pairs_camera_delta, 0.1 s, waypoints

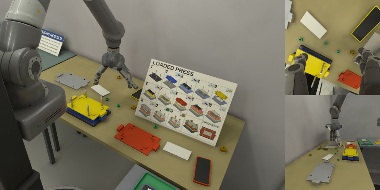R -153 -62 1206, -8 82 57, 99 10 -1, 152, tips 0 -91 176, 30 89 178, 0 89 178, -30 122 159. Base. Camera 794, 7 -81 -58

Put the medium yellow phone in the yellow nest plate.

position x=+59 y=-8 z=+46 rotation rx=-3.4 ry=+39.6 rz=+27.5 grip=-1 thumb thumb_x=+0 thumb_y=+0 thumb_z=+1 index index_x=+0 index_y=+0 index_z=+1 middle middle_x=+0 middle_y=+0 middle_z=+0 ring ring_x=+0 ring_y=+3 ring_z=-2 | base forward=+1 left=+0 turn_left=+0.0
